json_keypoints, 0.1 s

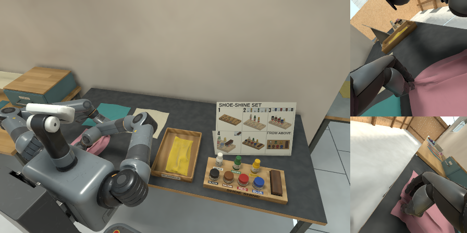R 266 304 17, 0 3 -100, -21 98 3, 31, tips 17 20 123, 25 67 124, 6 68 124, -13 40 66. L 467 286 34, -1 -3 -100, -19 98 -2, 0, tips 17 -33 123, 23 -47 124, 6 -44 123, -14 -43 56. Base. Camera -182 -542 994, 66 35 -66, 44 -90 -3
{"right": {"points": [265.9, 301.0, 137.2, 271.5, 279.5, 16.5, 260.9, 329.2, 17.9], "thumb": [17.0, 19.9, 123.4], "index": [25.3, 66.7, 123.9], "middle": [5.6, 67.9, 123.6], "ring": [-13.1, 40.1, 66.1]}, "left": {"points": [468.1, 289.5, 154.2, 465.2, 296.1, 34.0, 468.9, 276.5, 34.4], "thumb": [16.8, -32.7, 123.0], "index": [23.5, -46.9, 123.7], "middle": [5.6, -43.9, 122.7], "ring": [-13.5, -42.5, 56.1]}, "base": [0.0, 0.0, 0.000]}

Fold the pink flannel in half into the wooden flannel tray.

{"right": {"points": [266.3, 301.7, 134.2, 270.8, 285.2, 13.5, 261.8, 327.0, 15.0], "thumb": [17.6, 31.6, 121.4], "index": [25.4, 63.8, 123.5], "middle": [5.6, 64.8, 123.3], "ring": [-13.1, 40.1, 64.8]}, "left": {"points": [468.6, 290.3, 153.7, 465.6, 296.9, 33.5, 469.3, 277.2, 34.0], "thumb": [20.7, -63.9, 109.8], "index": [22.3, -31.9, 117.0], "middle": [5.6, -32.8, 115.7], "ring": [-13.4, -42.6, 56.1]}}
